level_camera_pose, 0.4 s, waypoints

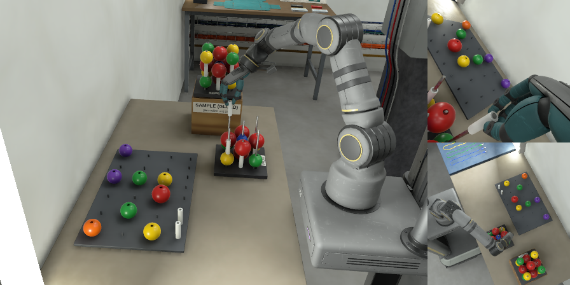R 77 545 1131, -3 100 -6, -95 -5 -30, 3, tips 13 31 104, 18 52 106, 4 42 104. Base. Camera 747, 2 53 85, 100 -4 0
R519636533497600494405495470003t500500500i500500500m500500500 B500500500

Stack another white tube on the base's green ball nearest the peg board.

R519649533497600494405495470000t501505499i499495498m500501501
